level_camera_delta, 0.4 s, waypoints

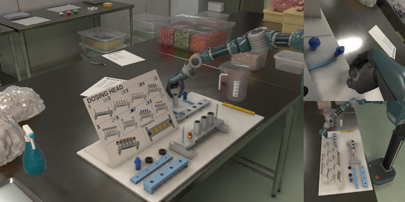R 115 787 1615, 1 100 -1, -99 1 13, 24, tips 15 26 124, 24 66 126, 6 65 125, -10 40 59, -21 40 54. Base. Camera 861, -1 45 89, 100 1 0

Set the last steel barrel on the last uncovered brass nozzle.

R510460430500500500486t502522494i498488497m500490496r500501497l500500499 B500499500
